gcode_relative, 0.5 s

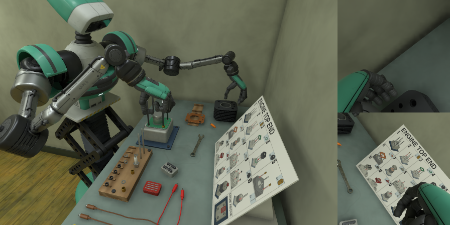R 504 -131 275, 0 -1 -100, 77 64 -1, 11, tips 18 28 107, 17 65 108, 6 43 75, -10 40 66, -22 39 60. L 616 418 125, -25 -7 -97, -93 -27 26, 58, tips 15 -10 124, 21 -83 126, 4 -84 125, -12 -84 122, -27 -86 109. Base. Camera 804 -564 582, -45 75 -49, 86 51 -1

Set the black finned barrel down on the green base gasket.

T1 G91 G1 X0.0 Y0.0 Z0.0 A0.0 B0.0 C0.0 S11.7
T2 G91 G1 X7.4 Y14.9 Z-8.8 A-0.1 B0.7 C1.7 S58.3
